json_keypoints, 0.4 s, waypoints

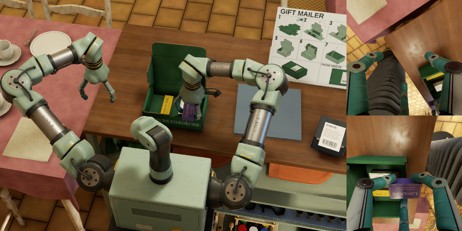R 447 -26 112, 0 -1 -100, -88 48 0, 48, tips 0 -29 145, 24 12 145, -36 20 147. L 435 320 173, 0 -1 -100, 100 0 0, 99, tips 0 58 147, 50 -29 147, -50 -29 147. Base. Camera -684 -191 1555, 60 13 -79, 18 -98 -3
{"right": {"points": [447.1, -25.4, 231.5, 476.6, -42.5, 111.5, 416.6, -9.8, 111.5], "thumb": [0.0, -28.7, 144.9], "index": [24.0, 12.0, 144.9], "middle": [-35.9, 19.8, 146.9]}, "left": {"points": [435.3, 320.7, 293.0, 495.0, 320.1, 173.0, 375.5, 319.9, 173.1], "thumb": [0.0, 57.6, 147.0], "index": [50.3, -29.3, 146.9], "middle": [-49.7, -28.8, 146.7]}, "base": [0.0, 0.0, 0.000]}

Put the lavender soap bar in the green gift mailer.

{"right": {"points": [518.3, 77.6, 227.4, 541.0, 64.2, 107.4, 494.9, 91.0, 107.5], "thumb": [-1.0, -25.7, 143.9], "index": [12.2, 15.6, 141.8], "middle": [-15.2, 10.2, 140.9]}, "left": {"points": [435.2, 320.8, 293.2, 495.0, 320.1, 173.2, 375.4, 320.0, 173.2], "thumb": [0.0, 57.9, 147.0], "index": [50.2, -29.3, 147.0], "middle": [-49.8, -28.2, 147.0]}, "base": [-0.1, 0.0, 0.000]}
